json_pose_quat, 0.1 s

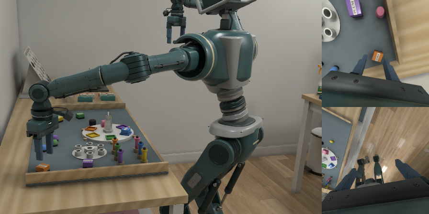R 378 -174 389, 0 0 -100, 0 -100 0, 110. L 288 722 78, 0 -1 -100, -33 94 -1, 47. Base. Camera -640 1410 557, 55 -79 -27, -82 -58 4
{"right": {"position": [0.378, -0.174, 0.389], "rotation": [0.000, -1.000, 0.000, 0.000], "gripper": 0.110}, "left": {"position": [0.288, 0.722, 0.078], "rotation": [0.002, 0.166, -0.986, 0.003], "gripper": 0.047}, "base": [0.000, 0.000, 0.000]}

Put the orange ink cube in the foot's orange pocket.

{"left": {"position": [0.288, 0.729, 0.067], "rotation": [0.002, 0.166, -0.986, 0.000]}}
